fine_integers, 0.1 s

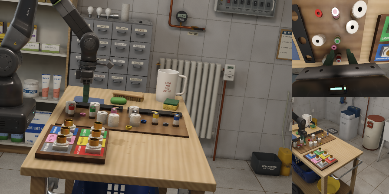R 394 -57 944, 0 -1 -100, 1 -100 1, 40. Base. Camera 502 -1957 1447, 7 97 -24, 99 -4 10
39430,-5734,94393,31346,136,52,3985,0,0,0

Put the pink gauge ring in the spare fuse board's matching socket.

38716,-3124,93578,31421,138,30,3985,-4,1,0
